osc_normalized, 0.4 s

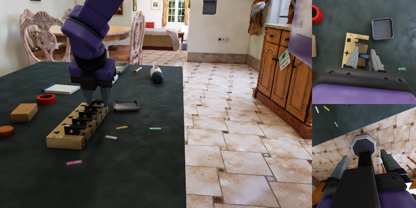R 353 -62 281, 0 0 -100, 0 -100 0, 94. L 609 85 59, 14 -48 -87, -99 -13 -8, 33. Camera 318 694 284, 21 -92 -34, -97 -23 2

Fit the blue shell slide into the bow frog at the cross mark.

[0.000, 0.000, 0.000, 0.000, 0.000, 0.000, -1.00, 0.046, 0.009, 0.001, 0.000, 0.000, 0.000, 0.31]
